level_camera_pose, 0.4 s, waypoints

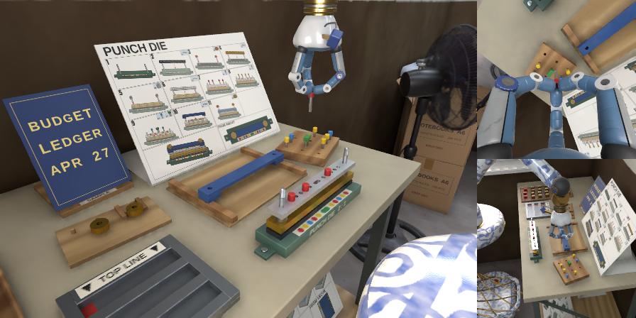R 150 161 629, -1 100 1, -91 -1 42, 5, tips 0 -10 132, 10 6 132, -9 5 132. Base. Camera 1126, -1 44 90, 100 2 0
R538540407499600501409499542005t500500500i500500500m500500500 B500500500

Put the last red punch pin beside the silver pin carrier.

R542538383500600500410500543000t500502499i496497497m504497497
